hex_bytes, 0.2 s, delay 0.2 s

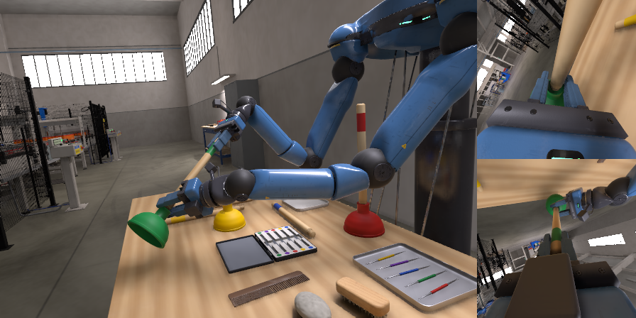R -85 96 873, -52 54 -67, 69 -19 -69, 21. L -215 228 710, -92 27 29, 37 84 39, 32. Base. Camera 367, -2 16 99, 100 9 0

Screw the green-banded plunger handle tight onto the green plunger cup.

800800800800800800A6D800800800800800800FFF800800800
